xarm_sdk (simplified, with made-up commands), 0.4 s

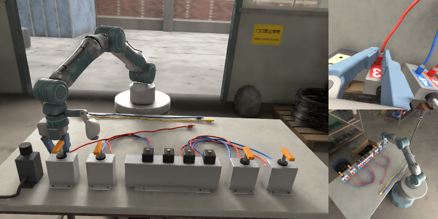R 693 -221 850, 0 5 -100, 0 100 5, 13. Base. Camera 1413 102 1369, -91 2 -40, 0 100 4
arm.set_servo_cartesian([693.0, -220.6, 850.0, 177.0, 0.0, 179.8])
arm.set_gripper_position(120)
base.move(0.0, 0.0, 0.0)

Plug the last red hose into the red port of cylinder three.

arm.set_servo_cartesian([709.8, -220.8, 850.2, 176.9, 1.0, 179.8])
arm.set_gripper_position(63)
base.move(0.1, -0.2, 0.0)
